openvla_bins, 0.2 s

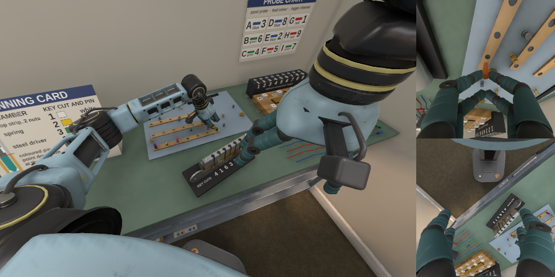R 120 38 238, 0 64 77, -94 -27 22, 112, tips 19 -66 131, 19 66 131, -19 66 131, -19 -66 131. L 11 -76 691, 26 42 87, -65 -59 48, 6, tips 18 11 130, 19 -12 130, -19 -6 128, -19 6 128. Base. Head 20 50. Camera 573, 0 -63 -77

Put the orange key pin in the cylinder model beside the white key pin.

128 128 128 128 128 128 255 128 128 128 128 128 128 128 128 128 128 128 128 137 135 97 127 129 129 0 128 128 128 128 128 128 128 128 128 128 128 128 128 128 128 128 128
